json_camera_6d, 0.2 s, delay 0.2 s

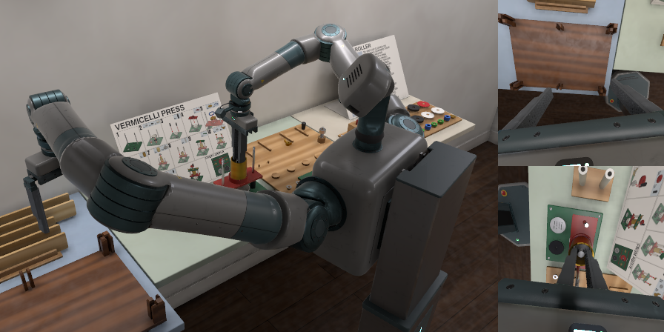R -33 -29 1695, -2 83 55, -61 -45 65, 19. L -402 103 1158, -2 83 56, 64 -41 65, 128. Base. Camera 1080, 3 -83 -56
{"right": {"position": [-0.033, -0.029, 1.695], "rotation": [-0.794, 0.319, -0.518, -0.608, -0.451, 0.654], "gripper": 0.019}, "left": {"position": [-0.402, 0.103, 1.158], "rotation": [-0.768, -0.371, 0.522, 0.640, -0.414, 0.647], "gripper": 0.128}, "base": [0.000, 0.000, 0.000]}

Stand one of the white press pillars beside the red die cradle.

{"right": {"position": [-0.067, -0.052, 1.638], "rotation": [-0.794, 0.321, -0.516, -0.607, -0.452, 0.654], "gripper": 0.019}, "left": {"position": [-0.402, 0.103, 1.157], "rotation": [-0.768, -0.372, 0.522, 0.640, -0.413, 0.648], "gripper": 0.128}, "base": [0.000, 0.000, 0.000]}
